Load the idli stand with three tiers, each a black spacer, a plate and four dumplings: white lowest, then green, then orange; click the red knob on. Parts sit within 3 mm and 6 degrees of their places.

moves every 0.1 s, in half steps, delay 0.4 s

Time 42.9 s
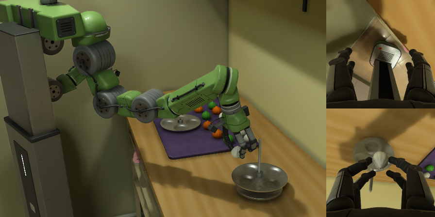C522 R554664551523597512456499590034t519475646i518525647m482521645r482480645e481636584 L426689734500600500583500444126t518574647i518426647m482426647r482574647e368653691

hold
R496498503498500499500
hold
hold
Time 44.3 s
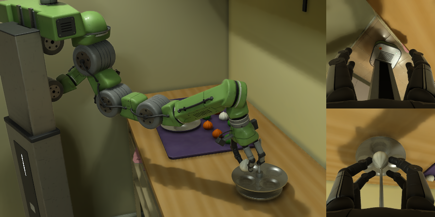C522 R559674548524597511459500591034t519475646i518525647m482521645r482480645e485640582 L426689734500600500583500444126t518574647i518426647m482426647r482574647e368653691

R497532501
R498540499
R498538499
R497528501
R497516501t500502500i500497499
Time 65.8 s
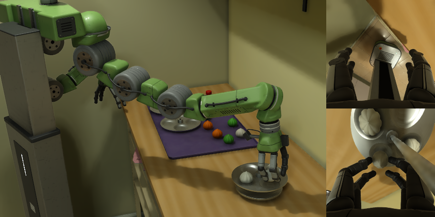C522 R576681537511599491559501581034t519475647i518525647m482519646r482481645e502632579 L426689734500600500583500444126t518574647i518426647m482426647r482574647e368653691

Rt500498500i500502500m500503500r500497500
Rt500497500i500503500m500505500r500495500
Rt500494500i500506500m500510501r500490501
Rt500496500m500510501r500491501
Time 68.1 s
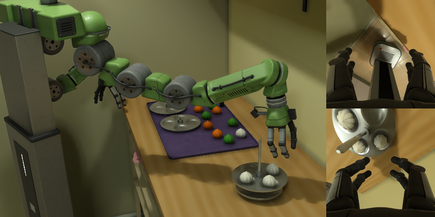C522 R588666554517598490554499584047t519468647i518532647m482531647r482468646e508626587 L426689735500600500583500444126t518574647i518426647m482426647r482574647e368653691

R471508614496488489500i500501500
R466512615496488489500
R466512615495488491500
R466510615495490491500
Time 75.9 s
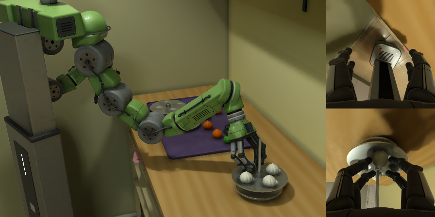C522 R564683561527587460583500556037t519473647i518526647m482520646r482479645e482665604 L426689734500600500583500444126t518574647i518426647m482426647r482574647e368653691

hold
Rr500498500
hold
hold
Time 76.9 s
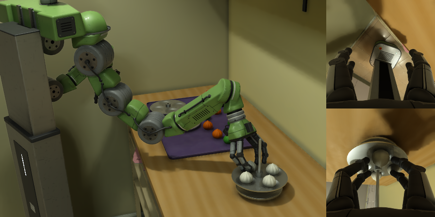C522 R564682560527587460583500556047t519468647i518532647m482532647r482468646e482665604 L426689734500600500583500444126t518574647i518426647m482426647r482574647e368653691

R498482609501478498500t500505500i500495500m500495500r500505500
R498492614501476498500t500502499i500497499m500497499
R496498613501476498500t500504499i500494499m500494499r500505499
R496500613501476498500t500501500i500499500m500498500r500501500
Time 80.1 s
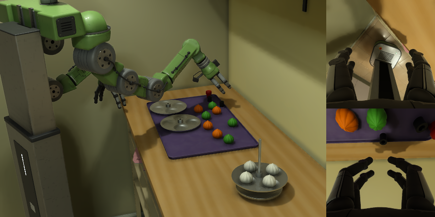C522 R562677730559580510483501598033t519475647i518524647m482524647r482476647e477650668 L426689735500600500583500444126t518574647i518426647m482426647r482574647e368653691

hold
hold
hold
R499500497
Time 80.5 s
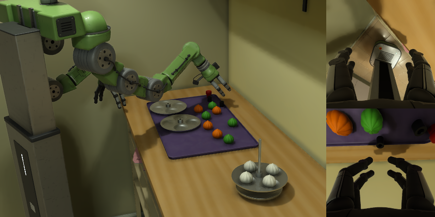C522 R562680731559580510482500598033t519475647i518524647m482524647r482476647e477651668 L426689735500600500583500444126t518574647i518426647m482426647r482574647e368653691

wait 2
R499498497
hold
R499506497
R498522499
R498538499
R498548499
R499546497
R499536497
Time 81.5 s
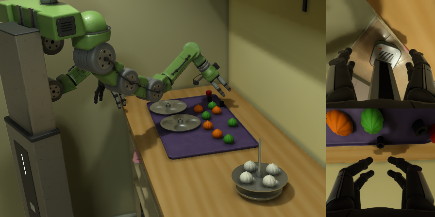C522 R563680731559580511482500598033t519475647i518524647m482524647r482476647e477651667 L426689735500600500583500444126t518574647i518426647m482426647r482574647e368653691

R499520497
R498508499
hold
hold
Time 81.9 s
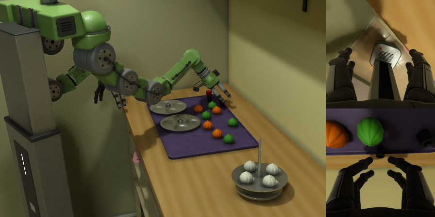C522 R562689731559580510482500598033t519475647i518524647m482524647r482476647e476654666 L426689735500600500583500444126t518574647i518426647m482426647r482574647e368653691

hold
Rt500506500i500494500m500494500r500506500
Rt500512500i500489500m500489500r500512500
Rt500503499i500495499m500496499r500505499
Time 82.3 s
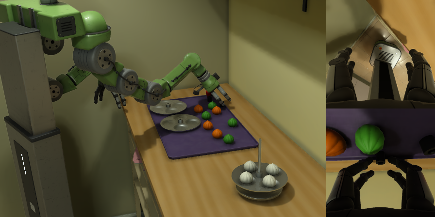C522 R562692731559580510482500598033t519475647i518524647m482524647r482476647e476654666 L426689735500600500583500444126t518574647i518426647m482426647r482574647e368653691

Rt500507498i500490497m500490497r500511497
Rt500501500i500499500m500497500r500504500
Rt500503500i500497500m500498500r500503500
Rt500506498i500492497m500495498r500506498
Rt500510496i500485494m500489495r500511495
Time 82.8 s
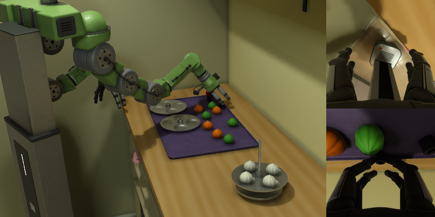C522 R562692731559580510482500598019t519482647i518518646m482517646r482483647e476654666 L426689735500600500583500444126t518574647i518426647m482426647r482574647e368653691

R499488497i500485494r500511495
R499472497t500511496i500485495m500492497r500508497
R501450489
R500432476
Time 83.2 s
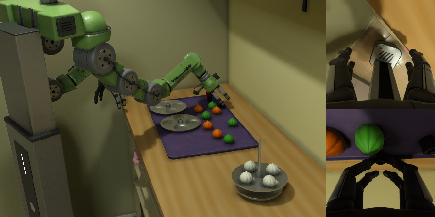C522 R562692731559580510482500598016t519484646i518516646m482512645r482490645e476654666 L426689735500600500583500444126t518574647i518426647m482426647r482574647e368653691

R500426453500502500500
R502432430500506500500
R502444410500510500500
R504454396500516500500
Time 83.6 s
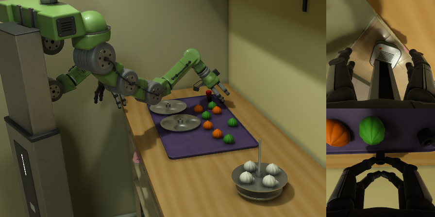C522 R563686729559580511482500598015t519484646i518515646m482507643r482495643e476654666 L426689735500600500583500444126t518574647i518426647m482426647r482574647e368653691

R505464390500518500500
R505470385497518501500
R503474384497518501500
R504476383498520499500e507520461 Le502498501
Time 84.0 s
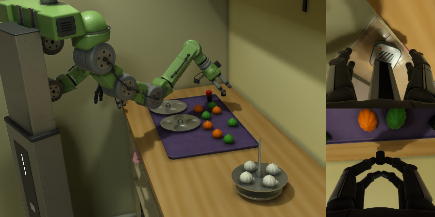C522 R563673715560580509487499599015t519484646i518515646m482507643r482495643e477656661 L425689735500600500583500444126t518574647i518426647m482426647r482574647e368653691

R504476383500520500500
R504476383499520502500
R506474384497518501500
R504476383497518501500
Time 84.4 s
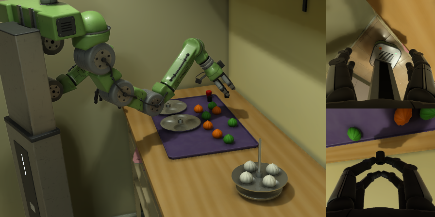C522 R564667692560580501499500600015t519484646i518515646m482507643r482495643e477660652 L426689735500600500583500444126t518574647i518426647m482426647r482574647e368653691

R503476384500520500500
R503476384500520500500
R505476385498518499500
R503476384497518501500
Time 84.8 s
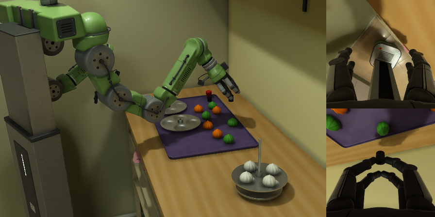C522 R565662668560580493511500599015t519484646i518515646m482507643r482495643e478663644 L426689735500600500583500444126t518574647i518426647m482426647r482574647e368653691

R502476386499518502500
R502476386500520500500
R503474384498520499500
R502474386498518499500
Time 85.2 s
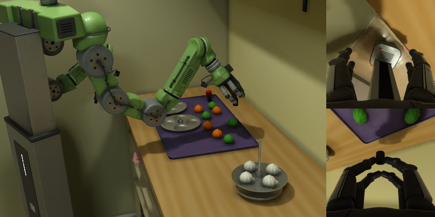C522 R566657644559580486524499597015t519484646i518515646m482507643r482495643e479663635 L426689735500600500583500444126t518574647i518426647m482426647r482574647e368653691

R502474386500518500500
R502474386500518500500
R502474386498518499500
R502476386498518499500
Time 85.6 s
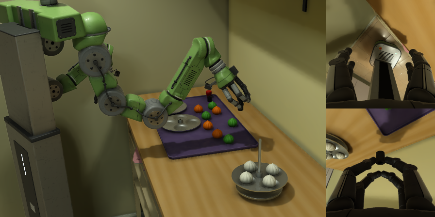C522 R567652620556580478537500593015t519484646i518515646m482507643r482495643e482661627 L426689735500600500583500444126t518574647i518426647m482426647r482574647e368653691

R501478388500518500500
R501480388500518500500
R502482386498516499500
R501486384498510499500
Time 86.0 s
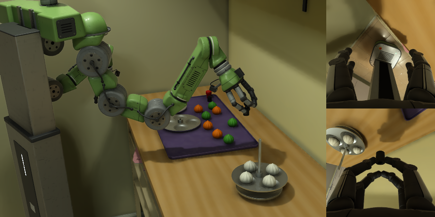C522 R568648597553580472548499588015t519484646i518515646m482507643r482495643e486658617 L426689734500600500583500444126t518574647i518426647m482426647r482574647e368653691

R501490388
R501492394500502500500
R499496411
R499498436
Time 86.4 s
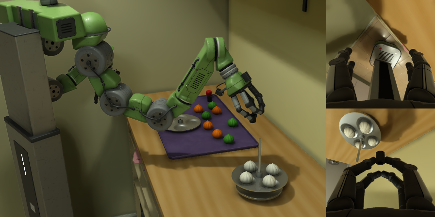C522 R569644573549580466558500582015t519484646i518515646m482507643r482495643e490654606 L426689734500600500583500444126t518574647i518426647m482426647r482574647e368653691

R497498463
hold
hold
R497498501
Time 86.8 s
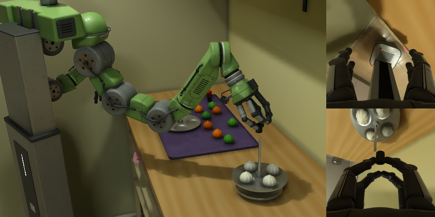C522 R570644552548580465559500581015t519484646i518515646m482507643r482495643e491650595 L426689734500600500583500444126t518574647i518426647m482426647r482574647e368653691

hold
hold
hold
hold
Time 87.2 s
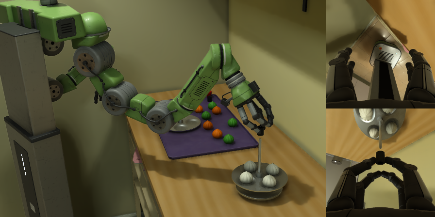C522 R570644550549580465559500581015t519484646i518515646m482507643r482495643e491650592 L426689735500600500583500444126t518574647i518426647m482426647r482574647e368653691

R496496505
hold
hold
R496498500
hold
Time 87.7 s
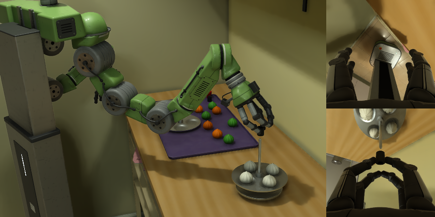C522 R570644549549580465559500581015t519484646i518515646m482507643r482495643e491650592 L426689734500600500583500444126t518574647i518426647m482426647r482574647e368653691

hold
R497508501
R497516501
R497520501
R497518501
R497516501
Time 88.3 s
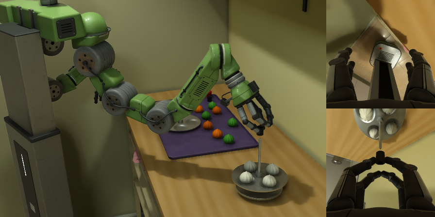C522 R570644550549580465559500581015t519484646i518515646m482507643r482495643e491650592 L426689734500600500583500444126t518574647i518426647m482426647r482574647e368653691

R497516501
R497526501
R497540501
R498556499
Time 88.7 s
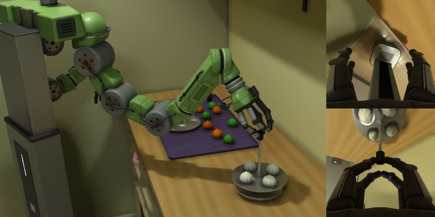C522 R570648550549580465559500581015t519484646i518515646m482507643r482495643e490653593 L426689734500600500583500444126t518574647i518426647m482426647r482574647e368653691

R498568499
R496572500
R496570500
R497564501
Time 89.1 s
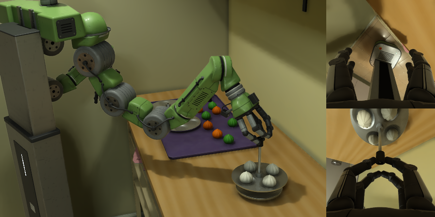C522 R570655550549580465559500581015t519484646i518515646m482507643r482495643e488656594 L426689734500600500583500444126t518574647i518426647m482426647r482574647e368653691

R497552501
R497536501
R497522501t500508497i500489496m500496499r500504498
R497510501t500503499i500496499m500499500r500501500
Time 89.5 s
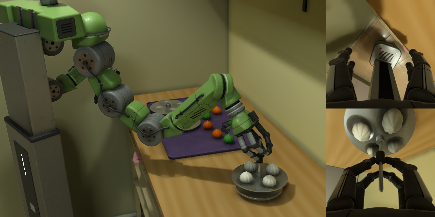C522 R570670550548580465559500581015t519484646i518515646m482507643r482495643e482663596 L426689734500600500583500444126t518574647i518426647m482426647r482574647e368653691

Rt500499500i500501500m500501500r500499500
Rt500499500i500501500r500499500
Rt500498500i500502500m500502500r500498500
Rt500498500i500502500m500503500r500497500
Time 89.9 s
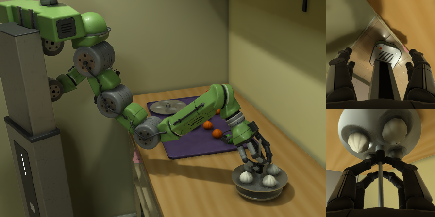C522 R570677550549580465559500581015t519484646i518515646m482507643r482495643e479667598 L426689734500600500583500444126t518574647i518426647m482426647r482574647e368653691

Rt500494500i500505500m500507501r500492501
Ri500505500m500510502r500487502
Rm500510502r500488502
Rt500499500m500508502r500491502
Ri500501500m500506502r500495501
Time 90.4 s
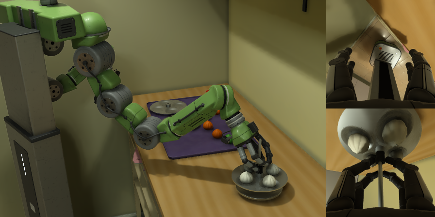C522 R570677550549580465559500581021t519481647i518518647m482510643r482492644e479667598 L426689734500600500583500444126t518574647i518426647m482426647r482574647e368653691

Ri500501500r500497501
hold
hold
R495480502r500499500
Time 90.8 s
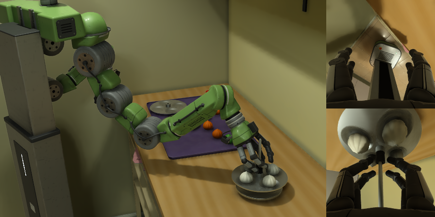C522 R570677550549580465559500581030t519476647i518523647m482521646r482479646e479667598 L426689734500600500583500444126t518574647i518426647m482426647r482574647e368653691

R488464507
R467450522
R447450537
R434460551
R432474561t500498500i500502500m500502500r500498500
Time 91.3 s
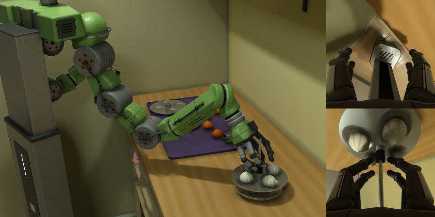C522 R569675550549580465559500581031t519476647i518523647m482523647r482477647e479667598 L426689734500600500583500444126t518574647i518426647m482426647r482574647e368653691

R438486575499498502500
R447494586500494504500t500499500
R452498597502490505500
R455502607503488508500
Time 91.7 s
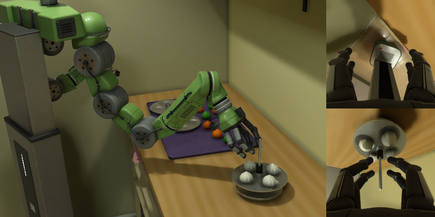C522 R559667558549580465559500581031t519476647i518523647m482523647r482476647e476668600 L426689734500600500583500444126t518574647i518426647m482426647r482574647e368653691

R456504612503486508500
R458504613502484510500
R461504612502484510500
R461506612503484508500e461490532
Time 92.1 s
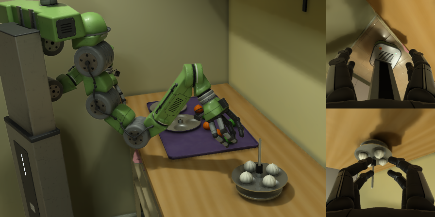C522 R549665576549581467555501584034t519475647i518525647m482525647r482475647e468671608 L426689734500600500583500444126t518574647i518426647m482426647r482574647e368653691

R461506612503484508500
R461506612503484508500
R461508612505486509500
R461506612505486509500
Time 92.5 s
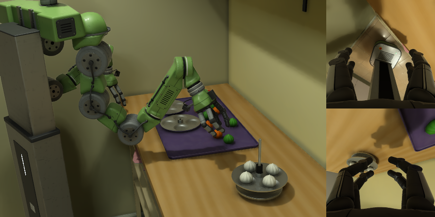C522 R541666599548584473545503589034t519475647i518525647m482525647r482475647e461671616 L426689735500600500583500444126t518574647i518426647m482426647r482574647e368653691

R461504612505484509500
R459504611505484509500
R459506611505484509500
R461506612506484507500
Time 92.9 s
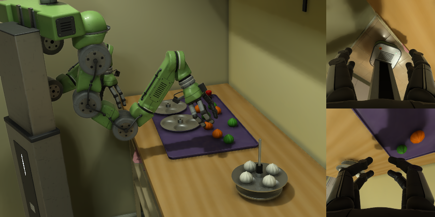C522 R533668622546587479536503593034t519475647i518525647m482525647r482475647e453669621 L426689735500600500583500444126t518574647i518426647m482426647r482574647e368652691

R461506612506484507500
R461506612506484507500
R461510612505484509500
R461516608506486507500
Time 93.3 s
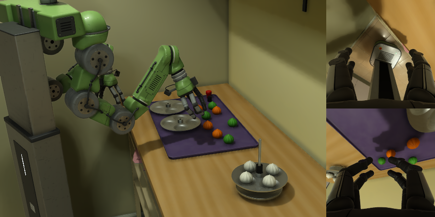C522 R525669645543589486525503597034t519475647i518525647m482525647r482475647e449665625 L426689735500600500583500444126t518574647i518426647m482426647r482574647e368652691

R463526602505488504500
R467534589505492504500
R478538561
R488534530
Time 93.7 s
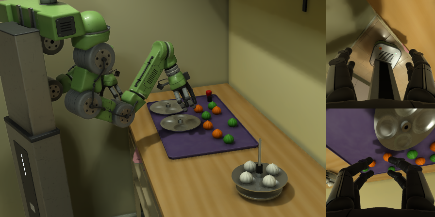C522 R518671668539592492515502599034t519475647i518525647m482525647r482475647e449660630 L426689735500600500583500444126t518574647i518426647m482426647r482574647e368652691

R494522508
hold
hold
hold
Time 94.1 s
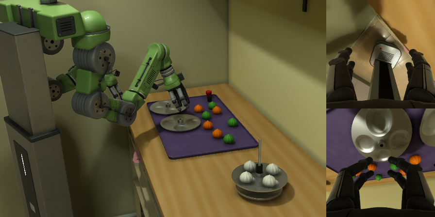C522 R512678684537593495511501599034t519475647i518525647m482525647r482475647e450663637 L426689735500600500583500444126t518574647i518426647m482426647r482574647e368652691

hold
hold
R501500498
hold
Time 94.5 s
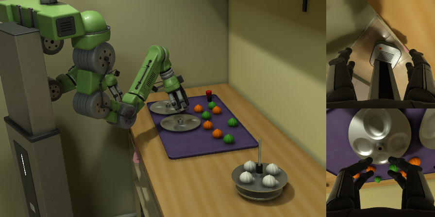C522 R512680685537593496511500599034t519475647i518525647m482525647r482475647e449665637 L426689735500600500583500444126t518574647i518426647m482426647r482574647e368652691

hold
R499498497
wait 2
R498514499
R501532498e493516492
R499546497e487520485
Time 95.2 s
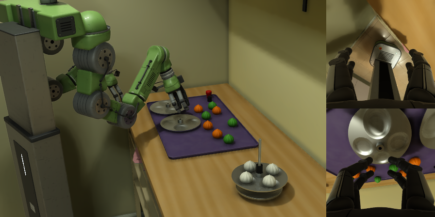C522 R512680685537593496510500599034t519475647i518525647m482525647r482475647e450665637 L426689735500600500583500444126t518574647i518426647m482426647r482574647e368652691

R499550497e487522485 Le500498500
R498542499
R498528499
R498514499
